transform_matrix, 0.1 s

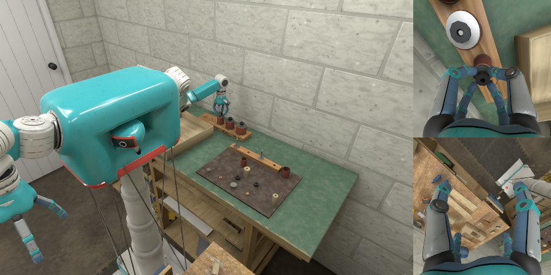R 298 -379 454, 1 -9 -100, 2 100 -9, 126, tips 0 -73 123, 72 0 123, 0 72 123, -72 0 123. L -93 740 106, 1 0 -100, 38 -93 0, 31, tips 0 22 123, 22 0 123, 0 -22 123, -22 0 124. Base. Camera 775 -360 901, -55 61 -58, 75 66 -1
right matrix: -1.000 0.021 0.009 0.298 0.021 0.996 -0.088 -0.379 -0.011 -0.088 -0.996 0.454; gripper: 0.126; thumb: 0.000 -0.073 0.123; index: 0.072 0.000 0.123; middle: 0.000 0.072 0.123; ring: -0.072 0.000 0.123
left matrix: 0.926 0.377 0.007 -0.093 0.377 -0.926 -0.002 0.740 0.006 0.004 -1.000 0.106; gripper: 0.031; thumb: 0.000 0.022 0.123; index: 0.022 0.000 0.123; middle: 0.000 -0.022 0.123; ring: -0.022 0.000 0.124
base: 0.000 0.000 0.000

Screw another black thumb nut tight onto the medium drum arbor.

right matrix: -1.000 0.022 0.009 0.298 0.021 0.996 -0.088 -0.379 -0.010 -0.088 -0.996 0.454
left matrix: 0.667 0.745 0.006 -0.092 0.745 -0.667 0.001 0.740 0.005 0.004 -1.000 0.106
